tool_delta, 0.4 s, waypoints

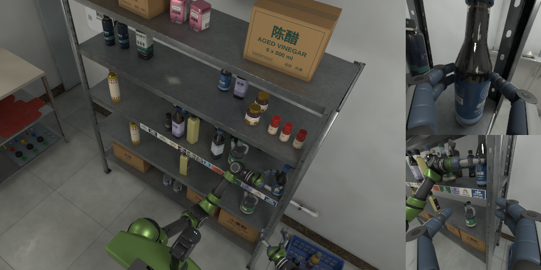R 465 1464 699, 3 8 100, 100 0 -3, 78, tips 0 -48 145, 12 47 147, -12 47 146. L 517 1384 944, 100 0 -3, -3 0 -100, 56, tips 0 35 144, 12 -38 146, -12 -38 146. Base. Camera 2442, 6 74 67, 100 -8 0

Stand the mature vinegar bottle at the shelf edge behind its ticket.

R500500500500500500501t500501500i500500500m500501500 L499501499500500500506t500504500i500496500m500496500 B500500500
